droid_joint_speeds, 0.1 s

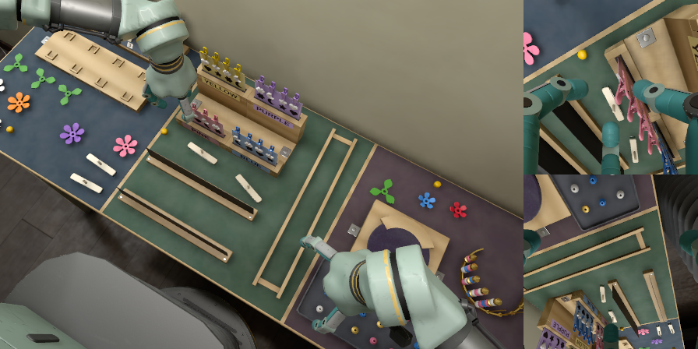R joints 78 59 -75 136 -126 105 94, 366 -218 199, 6 17 -98, -62 78 9, 135, tips 0 -76 146, 65 37 147, -65 38 146. L joints 100 34 -121 91 -105 78 32, 537 221 122, 0 3 -100, 100 2 0, 47, tips 0 31 146, 28 -16 147, -27 -16 147. Torso joints 414. Base. Camera 224 -139 897, 32 16 -93, 51 -86 3

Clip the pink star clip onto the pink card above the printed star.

[0.00, 0.00, 0.00, 0.00, 0.00, 0.00, 0.00, 0.05, 0.000, 0.000, 0.000, 0.000, 0.000, 0.000, 0.000, 0.000, 0.000, 0.27, 0.17, 0.05, 0.25, 0.05, 0.19, 0.21, 0.67, 0.000, 0.000, 0.000, 0.000, 0.000, 0.000, 0.000, 0.000, 0.000, 0.000, 0.000, 0.000, 0.00]
